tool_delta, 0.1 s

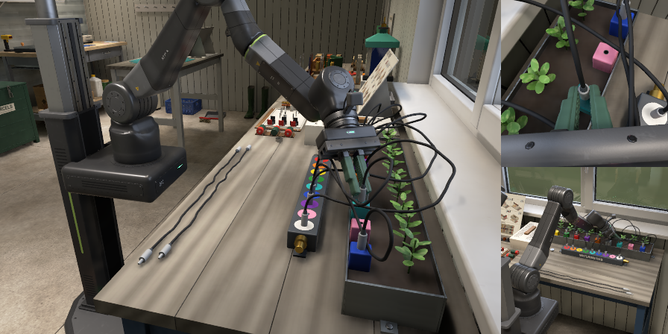R 206 312 628, 16 70 -70, -97 0 -22, 11. Base. Camera 1278, 0 39 92, 100 1 0

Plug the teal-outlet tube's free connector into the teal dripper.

R488501510500499500489
